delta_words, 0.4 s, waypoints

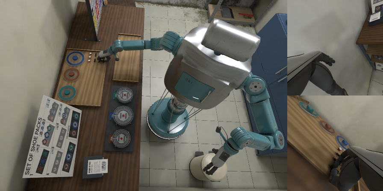R -217 1169 833, -11 99 0, -99 -11 1, 0, tips 18 38 105, 19 58 107, 6 44 66. L 430 906 66, 0 100 0, 52 0 86, 96, tips 15 12 123, 21 -106 124, 4 -106 125. Base. Camera 1176, 8 90 42, 100 -9 0

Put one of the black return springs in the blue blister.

R up 3t500505498i501496498m500500497 L right 0 B500500500
